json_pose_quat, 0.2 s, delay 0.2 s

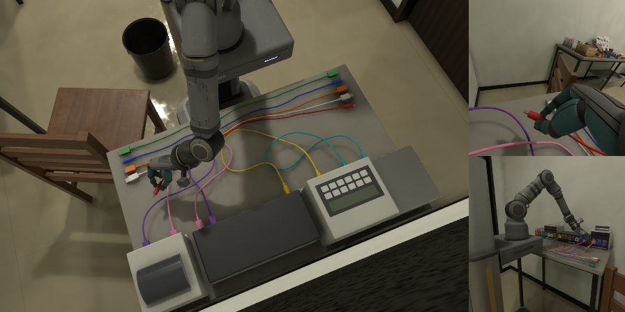R 410 -306 89, 34 -39 -86, -74 -67 1, 2, tips 13 29 104, 13 49 106, 6 38 54. Base. Camera 732 -175 974, -34 9 -94, 37 93 -5
{"arm": {"position": [0.410, -0.306, 0.089], "rotation": [0.112, 0.881, -0.388, 0.244], "gripper": 0.002, "thumb": [0.013, 0.029, 0.104], "index": [0.013, 0.049, 0.106], "middle": [0.006, 0.038, 0.054]}, "base": [0.000, 0.000, 0.000]}

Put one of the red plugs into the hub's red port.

{"arm": {"position": [0.444, -0.230, 0.088], "rotation": [0.069, 0.933, -0.241, 0.257], "gripper": 0.001, "thumb": [0.014, 0.036, 0.102], "index": [0.014, 0.041, 0.103]}}
